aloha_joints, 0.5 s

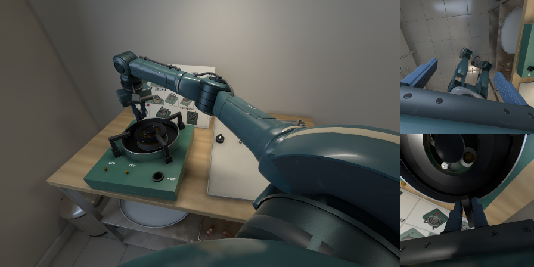R joints 86 21 -72 48 72 -92 -151, 652 -212 992, 14 -1 -99, 8 100 0, 19. L joints 156 57 -116 116 -47 104 -105, 309 251 1210, 0 0 -100, 34 -94 0, 110. Torso joints 395. Base. Head -41 40. Camera 94 -56 1333, 58 -50 -64, -65 -76 0
[2.717, 0.997, -2.033, 2.017, -0.825, 1.813, -1.826, 1.00, 1.496, 0.359, -1.257, 0.834, 1.256, -1.610, -2.629, 0.18, 0.395, 0.000, 0.000, 0.000, -0.713, 0.697]

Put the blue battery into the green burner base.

[2.718, 0.996, -2.032, 2.018, -0.824, 1.812, -1.825, 1.00, 1.554, 0.381, -1.233, 0.861, 1.272, -1.698, -2.611, 0.18, 0.395, 0.000, 0.000, 0.000, -0.713, 0.697]
